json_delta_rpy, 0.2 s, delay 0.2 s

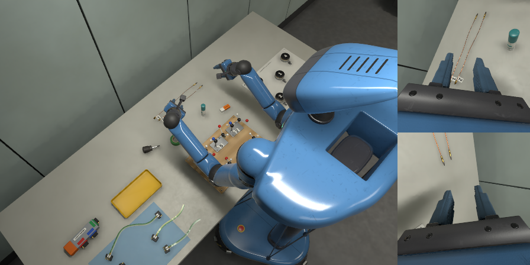R 653 -219 198, 71 0 -71, 71 -2 71, 40. L 654 84 200, 54 -56 -63, -83 -24 -50, 39. Base. Camera -106 630 1608, 35 -32 -88, -70 -71 -3

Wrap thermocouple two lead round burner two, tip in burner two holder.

{"base": {"forward": 3.8, "left": 13.4, "turn_left": 0.0}}
